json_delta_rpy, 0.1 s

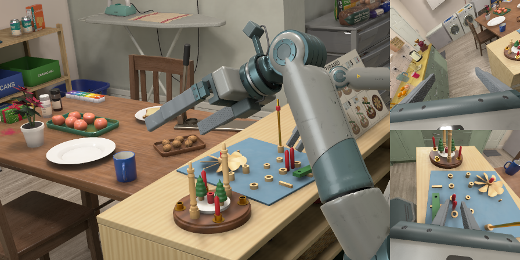R 592 -348 84, 37 60 -71, 85 -52 0, 36. L 460 553 491, 86 1 -52, -21 -91 -36, 128. Base. Camera -105 1473 876, 47 -81 -35, -88 -47 -9

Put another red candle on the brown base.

{"right": {"position": {"x": 1.2, "y": 2.0, "z": -2.8}}}
